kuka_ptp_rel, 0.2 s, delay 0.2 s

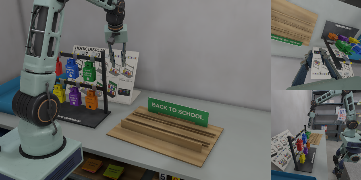R joints 8 15 8 98 7 52 -35, 565 18 316, 26 12 -96, -50 86 -3, 30. Torso joints 428. Base. Camera -540 -628 780, 81 41 -43, 45 -89 -1

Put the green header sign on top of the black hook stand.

PTP_REL {A1 4.35, A2 2.42, A3 1.41, A4 -0.93, A5 2.25, A6 -1.08, A7 -12.34}
